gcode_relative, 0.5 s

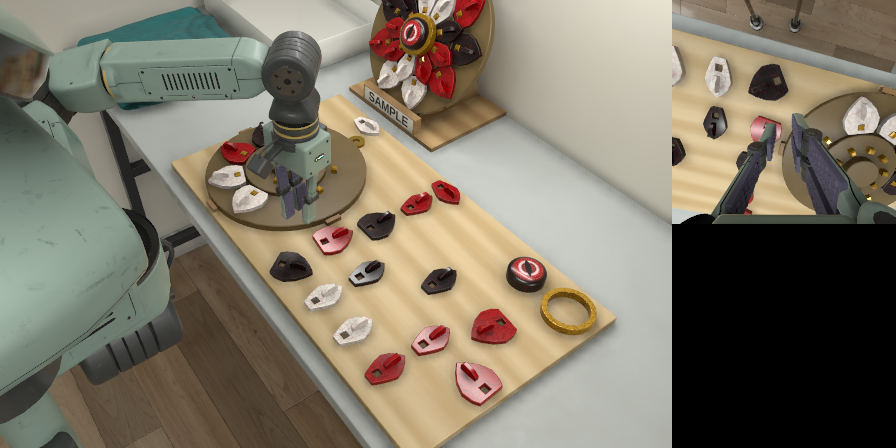R 564 82 92, 0 0 -100, -6 100 0, 19. Base. Camera 95 -487 787, 49 51 -71, 71 -70 -2

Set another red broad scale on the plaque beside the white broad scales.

G91 G1 X24.8 Y-133.6 Z0.6 A0.0 B0.1 C-8.8 S19.2
